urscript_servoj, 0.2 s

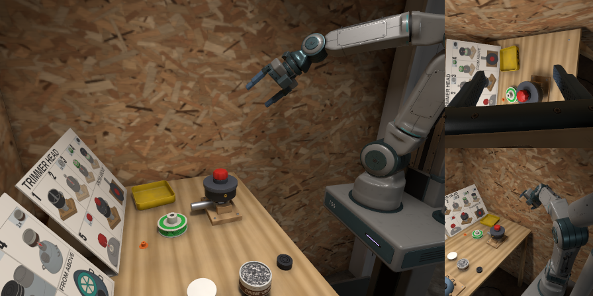R joints 69 -24 27 123 34 35 -156, 426 -202 1207, 65 -35 -67, -75 -23 -62, 96. Torso joints 477. Base. Camera 742 654 1341, -20 -92 -34, -98 21 0
servoj([1.1997, -0.4204, 0.4727, 2.1492, 0.6017, 0.6038, -2.7152])
rq_move(33)
set_torso([0.477])
set_base([0.000, 0.000, 0.0000])

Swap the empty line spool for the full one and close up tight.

servoj([1.2510, -0.2412, 0.5399, 1.9725, 0.6100, 0.7671, -2.3450])
rq_move(42)
set_base([0.000, 0.000, -0.0004])
